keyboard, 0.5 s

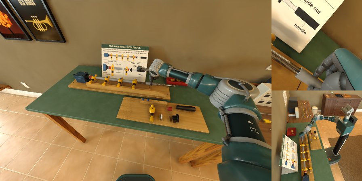R 121 455 555, 1 100 -1, 16 0 99, 9, tips 16 28 124, 16 59 126, 7 46 62, -10 43 56, -22 42 51. Base. Head 0 44. Camera 529, 0 70 72, 100 0 0

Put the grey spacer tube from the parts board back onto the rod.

> a60 w10 x9 thumb -1 1 0
